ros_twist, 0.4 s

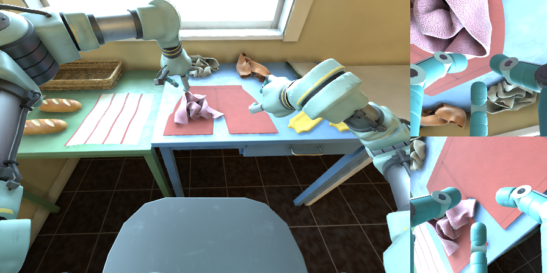R 516 -177 990, 76 6 -64, -64 -5 -77, 40, tips 0 -28 147, 24 14 146, -24 14 146. L 650 85 964, 38 -5 -93, 1 100 -5, 27, tips 0 21 146, 19 -11 147, -19 -11 147. Base. Head 0 49. Camera 104 -1 1295, 66 0 -75, 0 -100 0

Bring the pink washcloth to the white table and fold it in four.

right_twist: {linear: {x: 0.000, y: 0.000, z: 0.000}, angular: {x: 0.00, y: 0.00, z: 0.00}}
right_gripper: {position: 0.040}
right_thumb: {thumb_x: 0.000, thumb_y: 0.000, thumb_z: 0.000}
right_index: {index_x: 0.000, index_y: 0.000, index_z: 0.000}
right_middle: {middle_x: 0.000, middle_y: 0.000, middle_z: 0.000}
left_twist: {linear: {x: 0.030, y: -0.004, z: -0.067}, angular: {x: 0.00, y: 0.00, z: 0.00}}
left_gripper: {position: 0.010}
left_thumb: {thumb_x: 0.000, thumb_y: -0.008, thumb_z: -0.003}
left_index: {index_x: -0.011, index_y: 0.005, index_z: -0.005}
left_middle: {middle_x: 0.010, middle_y: 0.005, middle_z: -0.005}
cmd_vel: {linear: {x: 0.000, y: 0.000}, angular: {z: 0.000}}
head: {pan: 0.00, tilt: 0.00}
